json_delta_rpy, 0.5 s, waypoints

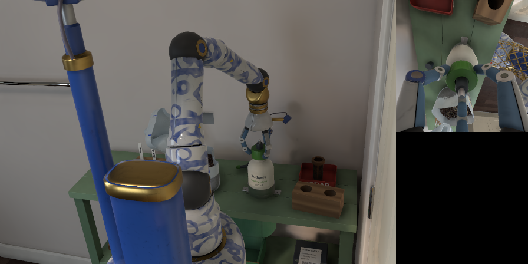R 482 -99 164, 1 0 -100, -93 38 -1, 52, tips 0 -34 146, 29 17 146, -29 18 146. Base. Camera -772 -336 900, 84 30 -45, 29 -95 -10

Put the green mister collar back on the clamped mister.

{"arm": {"position": {"x": 0.4, "y": 0.6, "z": 0.0}, "rotation": {"roll": 0.1, "pitch": -0.1, "yaw": 4.1}, "grip": 0.41, "thumb": {"thumb_x": 0.0, "thumb_y": -3.0, "thumb_z": 0.3}, "index": {"index_x": 2.9, "index_y": 1.9, "index_z": 0.2}, "middle": {"middle_x": -3.1, "middle_y": 2.0, "middle_z": 0.1}}}
